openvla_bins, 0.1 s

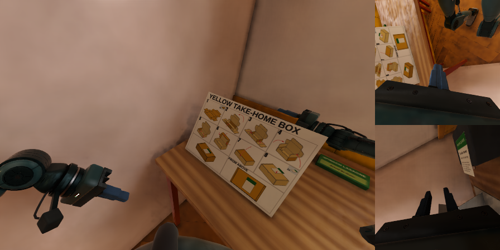R 410 -46 610, -61 -47 64, -14 85 50, 30. L -177 196 374, 63 55 55, -76 57 31, 0. Base. Head -7 37. Camera 515, 0 -80 -60

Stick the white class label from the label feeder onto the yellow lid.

127 132 132 128 128 128 71 128 128 128 128 128 128 0 128 128 128 128 128
